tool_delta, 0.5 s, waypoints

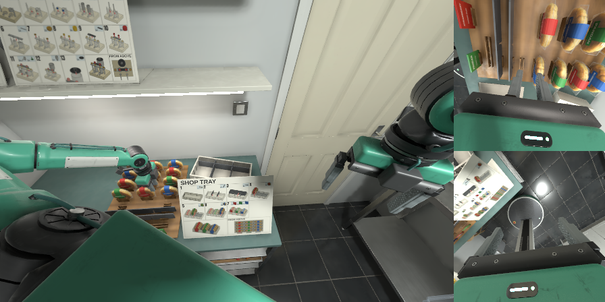R 273 283 172, 0 100 0, 90 0 -44, 110. L -358 643 434, 0 100 1, -2 -1 100, 26. Base. Head 26 43. Camera 808, 0 68 73, 100 0 0

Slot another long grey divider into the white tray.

R500500500500500500500 L581441532500500494500 E500500
